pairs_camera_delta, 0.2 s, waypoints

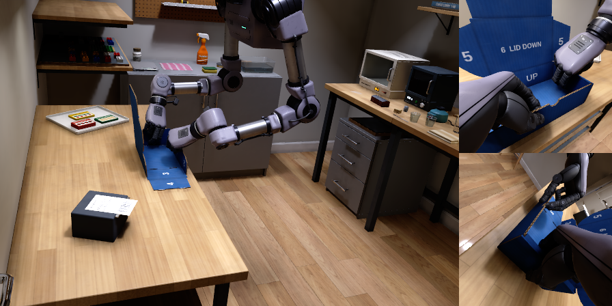R -301 -50 1628, -40 84 36, 32 50 -80, 7, tips 15 33 125, 21 56 124, 5 55 124, -12 42 51, -28 40 51. L -192 -21 1524, -19 53 83, 98 5 19, 0, tips 16 -39 124, 21 -52 125, 5 -49 123, -12 -43 55, -28 -40 51. Base. Camera 1485, 11 -91 -40

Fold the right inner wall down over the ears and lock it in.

R: position x=+2 y=+18 z=+13 rotation rx=-0.4 ry=+0.8 rz=-1.9 grip=-7 thumb thumb_x=+2 thumb_y=+17 thumb_z=-5 index index_x=+0 index_y=-1 index_z=-1 middle middle_x=+0 middle_y=-1 middle_z=+0 ring ring_x=+0 ring_y=+1 ring_z=+4 little little_x=+1 little_y=-1 little_z=+1 | L: position x=+2 y=+5 z=+3 rotation rx=+0.2 ry=-0.9 rz=-0.4 thumb thumb_x=+2 thumb_y=-29 thumb_z=-13 index index_x=-1 index_y=+13 index_z=-6 middle middle_x=+0 middle_y=+8 middle_z=-5 ring ring_x=+0 ring_y=+1 ring_z=+1 little little_x=+0 little_y=+1 little_z=+0 | base forward=+1 left=+0 turn_left=+0.0
